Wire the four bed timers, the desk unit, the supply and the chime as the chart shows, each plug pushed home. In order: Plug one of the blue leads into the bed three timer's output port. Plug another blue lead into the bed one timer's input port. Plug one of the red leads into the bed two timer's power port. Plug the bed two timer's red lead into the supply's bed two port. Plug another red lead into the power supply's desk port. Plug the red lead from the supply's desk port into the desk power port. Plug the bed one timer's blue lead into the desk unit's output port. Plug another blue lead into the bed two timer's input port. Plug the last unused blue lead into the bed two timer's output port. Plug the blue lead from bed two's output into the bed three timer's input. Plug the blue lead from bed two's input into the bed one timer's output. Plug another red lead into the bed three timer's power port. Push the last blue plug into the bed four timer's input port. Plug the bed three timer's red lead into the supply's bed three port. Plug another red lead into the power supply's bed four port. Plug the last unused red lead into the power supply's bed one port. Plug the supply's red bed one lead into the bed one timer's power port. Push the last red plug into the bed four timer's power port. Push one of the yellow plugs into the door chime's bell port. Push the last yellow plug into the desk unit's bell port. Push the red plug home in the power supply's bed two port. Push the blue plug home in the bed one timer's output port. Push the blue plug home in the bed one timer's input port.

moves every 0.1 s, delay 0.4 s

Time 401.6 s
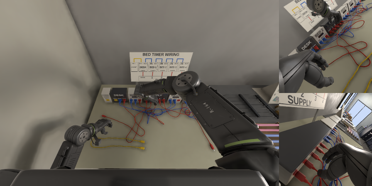C550 R523652357500599514600500503025t513520604i518559605m504559605r489559602l477561592e545564312 L450644301513599495465500406028t513481604i517440605m503441605r489440602l477438591e418617211 E500550

B492495561
B491494568
B490493573
B489492578
B489492581
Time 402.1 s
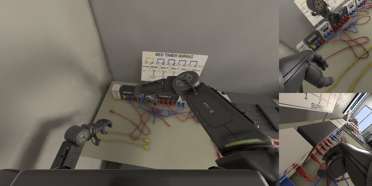C550 R523652357500599514600500503025t513520604i518559605m504559605r489559602l477561592e547564312 L450644301513599495465500406028t513481604i517440605m503441605r489440602l477438591e417617213 E500550

B489492582
B490493580
B490493578
B490493575
B490493569
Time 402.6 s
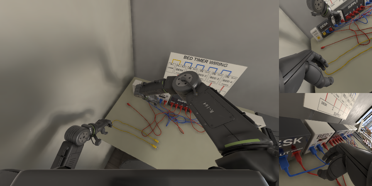C550 R523652357500599514600500503025t513520604i518559605m504559605r489559602l477561592e547564312 L450644301513599495465500406028t513481604i517440605m503441605r489440602l477438591e417617214 E500550

B492494562
B493495554
B494496545
B495497534
B497498523
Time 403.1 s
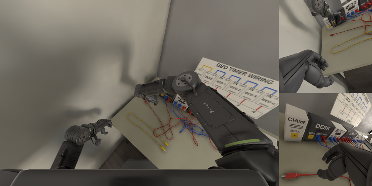C550 R523652357500599514600500503025t513520604i518559605m504559605r489559602l477561592e547564312 L450644301513599495465500406028t513481604i517440605m503441605r489440602l477438591e417617213 E500550

B498499512
hold
hold
R502499499500499500500
R507500501500495500500
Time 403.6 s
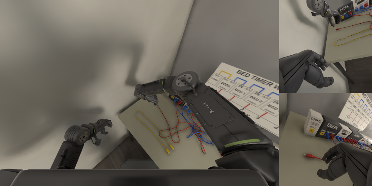C550 R523652357500599514600500503025t513520604i518559605m504559605r489559602l477561592e545564313 L450644301513599496465500406028t513481604i517440605m503441605r489440602l477438591e418617212 E500550

R515502504500489500500
R529510510500479500500
R539518514500471500500e542507498
R540522514500470500500e546515495
R533521510500475500500e540518493
